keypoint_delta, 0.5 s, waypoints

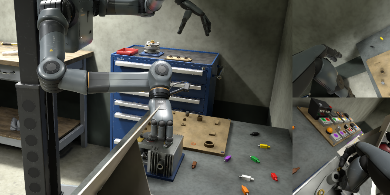R 75 438 874, 3 100 -5, -2 -5 -100, 0, tips 16 35 107, 25 56 109, 6 45 64, -14 43 57. L 212 160 1393, 0 100 0, -100 0 9, 96, tips 17 13 122, 29 -106 123, 6 -107 125, -18 -107 121. Base. Camera 522, 1 32 95, 100 -4 0

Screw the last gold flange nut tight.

R501499496494501506510500499t501497500i500505500m500499501r500499500 L500500499
